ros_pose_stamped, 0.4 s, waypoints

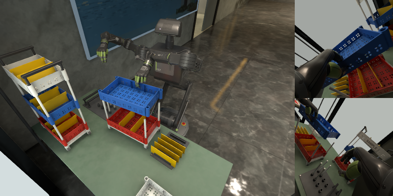R 273 -449 403, 35 17 -92, 83 40 39, 25, tips 15 27 124, 24 67 125, 6 67 125, -10 41 66, -21 40 59. L 396 -52 368, 36 2 -93, -93 -2 -36, 0, tips 15 -42 123, 24 -53 125, 6 -53 125, -10 -43 56, -22 -42 51. Base. Camera 1128 451 1002, -66 -39 -64, -50 87 -2
right_pose: {position: {x: 0.2730, y: -0.4488, z: 0.4025}, orientation: {x: 0.523, y: 0.829, z: 0.170, w: 0.105}}
right_gripper: {position: 0.0249}
right_thumb: {thumb_x: 0.0151, thumb_y: 0.0270, thumb_z: 0.1242}
right_index: {index_x: 0.0243, index_y: 0.0668, index_z: 0.1249}
right_middle: {middle_x: 0.0062, middle_y: 0.0670, middle_z: 0.1251}
right_ring: {ring_x: -0.0101, ring_y: 0.0406, ring_z: 0.0658}
right_little: {little_x: -0.0211, little_y: 0.0395, little_z: 0.0592}
left_pose: {position: {x: 0.3959, y: -0.0521, z: 0.3678}, orientation: {x: -0.704, y: 0.686, z: -0.126, w: 0.136}}
left_gripper: {position: 0.0000}
left_thumb: {thumb_x: 0.0153, thumb_y: -0.0421, thumb_z: 0.1228}
left_index: {index_x: 0.0236, index_y: -0.0528, index_z: 0.1253}
left_middle: {middle_x: 0.0063, middle_y: -0.0529, middle_z: 0.1250}
left_ring: {ring_x: -0.0100, ring_y: -0.0433, ring_z: 0.0558}
left_little: {little_x: -0.0218, little_y: -0.0420, little_z: 0.0506}
base: {forward: 0.0000, left: 0.0000, turn_left: 0.000}

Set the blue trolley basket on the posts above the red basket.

right_pose: {position: {x: 0.2729, y: -0.4480, z: 0.4030}, orientation: {x: 0.523, y: 0.829, z: 0.170, w: 0.106}}
right_gripper: {position: 0.0252}
right_thumb: {thumb_x: 0.0153, thumb_y: 0.0271, thumb_z: 0.1242}
right_index: {index_x: 0.0244, index_y: 0.0675, index_z: 0.1251}
right_middle: {middle_x: 0.0062, middle_y: 0.0677, middle_z: 0.1250}
right_ring: {ring_x: -0.0101, ring_y: 0.0406, ring_z: 0.0651}
right_little: {little_x: -0.0210, little_y: 0.0397, little_z: 0.0588}
left_pose: {position: {x: 0.3893, y: -0.0570, z: 0.3537}, orientation: {x: -0.704, y: 0.685, z: -0.127, w: 0.136}}
left_thumb: {thumb_x: 0.0243, thumb_y: -0.0887, thumb_z: 0.0882}
left_index: {index_x: 0.0159, index_y: -0.0242, index_z: 0.1078}
left_middle: {middle_x: 0.0034, middle_y: -0.0261, middle_z: 0.1050}
left_ring: {ring_x: -0.0103, ring_y: -0.0426, ring_z: 0.0560}
left_little: {little_x: -0.0214, little_y: -0.0420, little_z: 0.0506}
base: {forward: 0.0000, left: 0.0002, turn_left: 0.000}
